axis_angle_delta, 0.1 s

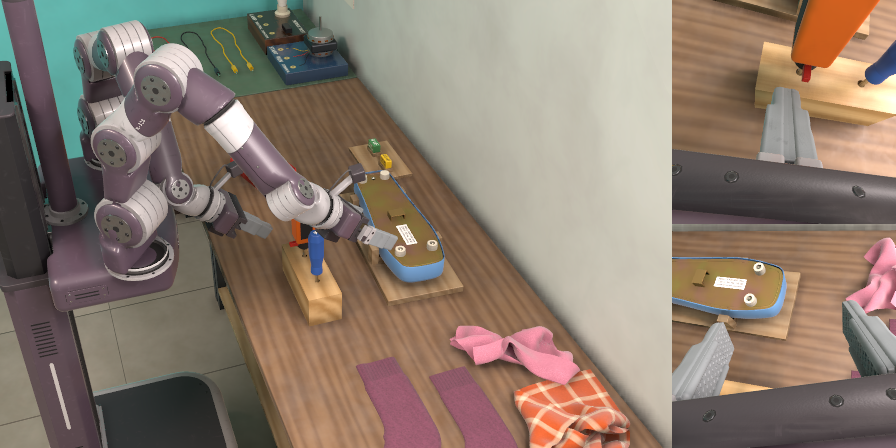R 476 -328 255, 75 23 -62, 29 -96 -1, 94. L 318 -128 143, 77 0 -63, 2 -100 1, 0. Base. Camera 5 -1496 1206, 26 76 -60, 95 -32 1

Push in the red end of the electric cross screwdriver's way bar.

right position: 0.0 0.0 0.0; rotation: -0.06 0.54 0.84 0.1
left position: 1.5 -1.6 -2.9; rotation: -0.28 0.95 -0.10 1.6
base: 0.0 0.0 0.0
